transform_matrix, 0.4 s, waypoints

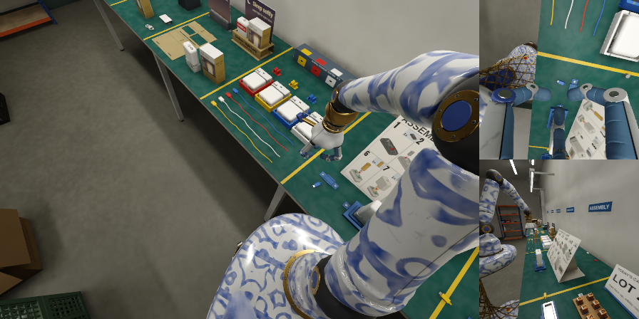R 417 111 189, 0 -2 -100, 73 -68 1, 28, tips 0 -22 133, 19 11 133, -19 11 133. Base. Camera -2 182 788, 42 21 -88, 44 -90 0
matrix: 0.681 0.732 -0.002 0.417 0.732 -0.681 -0.016 0.111 -0.013 0.009 -1.000 0.189; gripper: 0.028; thumb: 0.000 -0.022 0.133; index: 0.019 0.011 0.133; middle: -0.019 0.011 0.133
base: 0.000 0.000 0.000

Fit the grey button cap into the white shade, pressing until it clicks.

matrix: 0.681 0.732 -0.002 0.417 0.732 -0.681 -0.014 0.109 -0.012 0.008 -1.000 0.189; index: 0.018 0.011 0.133; middle: -0.019 0.010 0.133
base: 0.007 0.037 0.000
